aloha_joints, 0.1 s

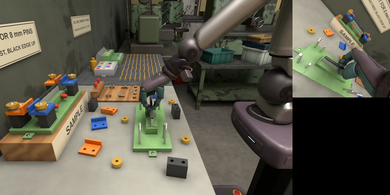R joints 5 7 -2 127 -4 8 -6, 468 -44 88, 1 -13 -99, 100 2 1, 3, tips 15 37 124, 23 55 125, 5 55 125, -10 43 56, -22 42 51. Torso joints 624. Base. Camera 502 531 408, -3 -90 -44, -100 2 1
[0.089, 0.116, -0.035, 2.222, -0.078, 0.136, -0.106, 0.03, 0.015, 0.037, 0.124, 0.023, 0.055, 0.125, 0.005, 0.055, 0.125, -0.010, 0.043, 0.056, -0.022, 0.042, 0.051, 0.624, 0.000, 0.000, 0.000]

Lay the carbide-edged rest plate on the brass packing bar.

[0.294, 0.128, 0.152, 2.226, 0.121, 0.120, -0.306, 0.00, 0.016, 0.055, 0.117, 0.021, 0.045, 0.121, 0.005, 0.045, 0.120, -0.010, 0.043, 0.056, -0.021, 0.041, 0.052, 0.625, 0.000, 0.000, 0.000]
